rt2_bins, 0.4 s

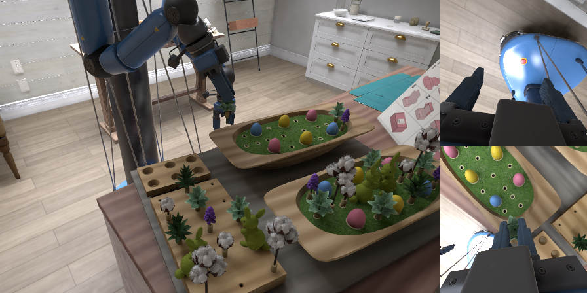R 438 -119 1023, 43 24 -87, 50 -87 1, 17. L 198 220 682, 0 0 -100, 0 -100 0, 94. Base. Camera 826 -700 1339, -47 68 -57, 81 59 2

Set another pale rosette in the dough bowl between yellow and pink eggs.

0 152 198 128 128 129 124 214 128 128 128 128 128 128 0 128 128 128
